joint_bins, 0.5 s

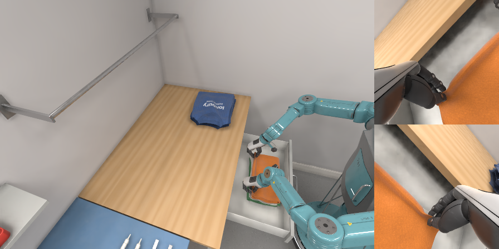R joints 87 29 -90 88 52 -68 62, 597 -119 728, -20 -2 -98, 98 7 -20, 2, tips 16 36 124, 23 52 126, 4 54 125. L joints 94 29 -100 91 56 -64 69, 587 118 729, -20 1 -98, -98 5 20, 1, tips 17 -36 124, 25 -51 126, 5 -52 125. Torso joints 178. Base. Camera 686 691 1730, 28 -66 -69, -94 -34 -6

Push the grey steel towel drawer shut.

131 130 122 131 116 137 138 117 127 112 129 128 141 127 128 139 128 127 129 128 131 113 131 136 118 128 144 130 128 113 128 128 116 129 128 128 128 128
